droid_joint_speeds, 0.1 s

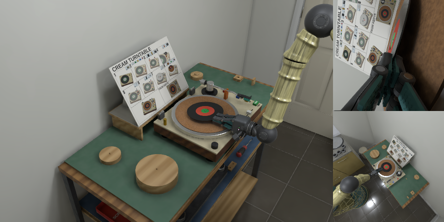R joints 119 6 16 115 7 81 75, 838 -133 144, 99 -5 -11, -11 4 -99, 1. Torso joints 719. Base. Camera 391 928 1042, 45 -66 -60, -83 -56 -1

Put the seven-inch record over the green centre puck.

[0.30, 0.09, 0.06, 0.12, 0.26, -0.78, -0.17, 0.89, 0.002, 0.000, 0.000, 0.00]
